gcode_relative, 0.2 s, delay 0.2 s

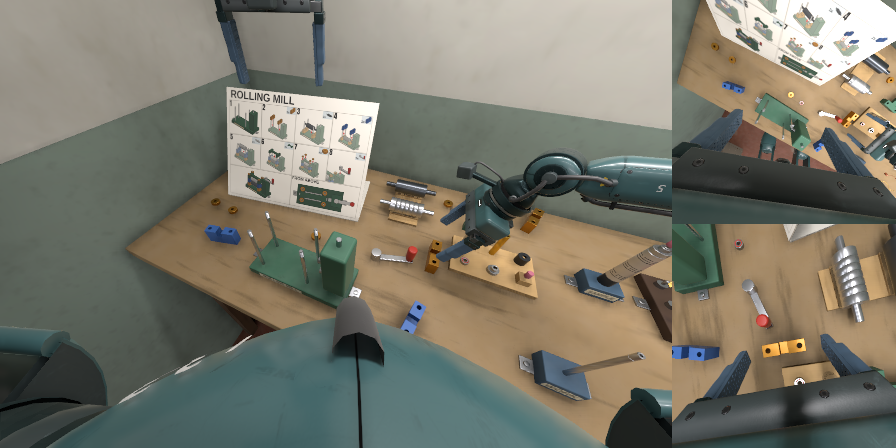R 430 -213 88, 12 39 -91, 95 -31 0, 98. L 509 119 365, 0 1 -100, 0 -100 -1, 110. Base. Head 4 48. Camera 108 5 470, 67 5 -74, 7 -100 0

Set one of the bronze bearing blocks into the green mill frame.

T1 G91 G1 X0.0 Y0.2 Z-1.5
